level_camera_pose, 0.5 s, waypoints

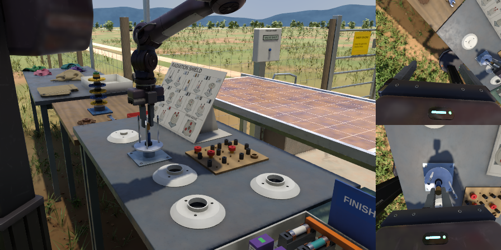R -136 315 967, 0 100 0, 82 0 57, 15. L -527 -4 1223, 0 100 0, 94 0 -34, 110. Base. Camera 440, 0 32 95, 100 0 0
R466579492500600500582500557015 L368499556500600500594500466110 B500500500

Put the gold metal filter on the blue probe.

R466580492500600500582500557000
